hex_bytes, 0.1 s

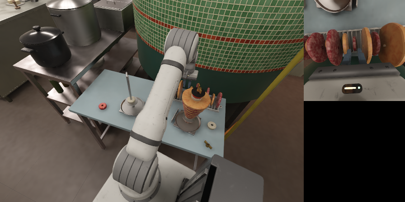R 238 682 700, 8 100 -3, -94 8 34, 20. Base. Head -61 50. Camera 1587, 0 77 64, 100 0 0

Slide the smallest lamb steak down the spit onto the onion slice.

7FD7FD89F800800800D12800800800800800
